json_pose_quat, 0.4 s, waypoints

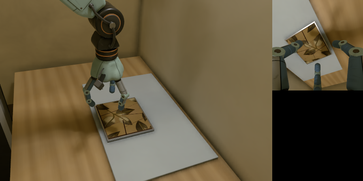R 428 -13 128, 2 0 -100, -42 91 -1, 84, tips 0 -50 147, 43 25 147, -43 25 147. Base. Camera 218 -543 580, 40 70 -59, 88 -46 6
{"arm": {"position": [0.428, -0.013, 0.128], "rotation": [0.008, -0.214, 0.977, -0.002], "gripper": 0.084, "thumb": [0.000, -0.050, 0.147], "index": [0.043, 0.025, 0.147], "middle": [-0.043, 0.025, 0.147]}, "base": [0.000, 0.000, 0.000]}

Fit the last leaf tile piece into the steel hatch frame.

{"arm": {"position": [0.359, -0.011, 0.169], "rotation": [0.004, -0.214, 0.977, -0.001], "middle": [-0.044, 0.025, 0.147]}}
